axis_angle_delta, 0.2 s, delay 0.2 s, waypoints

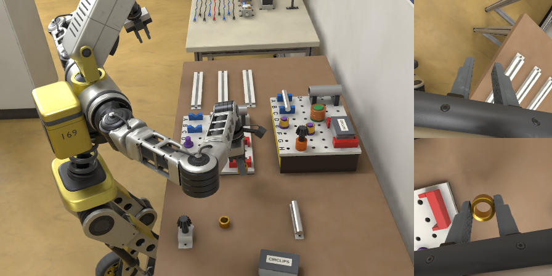R 368 -318 92, 18 -11 -98, -50 -86 1, 30. L 378 456 224, 28 20 -94, 95 -16 25, 26. Base. Camera -155 -1159 976, 35 71 -61, 88 -48 -6

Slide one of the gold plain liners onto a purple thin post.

right position: -0.3 12.6 -0.5; rotation: 0.79 0.47 0.39 1.1; gripper: 0.0
left position: 0.1 0.0 0.0; rotation: -0.55 0.82 0.14 0.9
